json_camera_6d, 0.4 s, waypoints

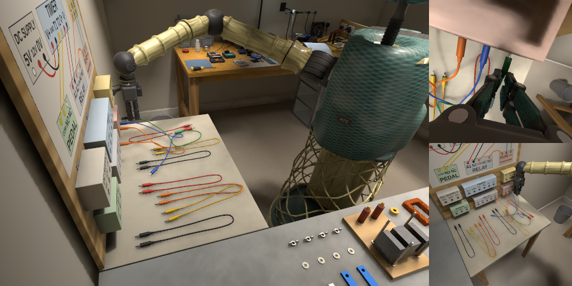R -357 -123 1109, -5 80 60, -29 -59 76, 10. Base. Camera 676, 3 -80 -61
{"arm": {"position": [-0.357, -0.123, 1.109], "rotation": [-0.954, 0.138, -0.265, -0.294, -0.585, 0.756], "gripper": 0.010}, "base": [0.000, 0.000, 0.000]}

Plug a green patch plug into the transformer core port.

{"arm": {"position": [-0.368, -0.120, 1.106], "rotation": [-0.957, 0.127, -0.262, -0.286, -0.588, 0.757], "gripper": 0.000}, "base": [0.000, 0.000, 0.000]}
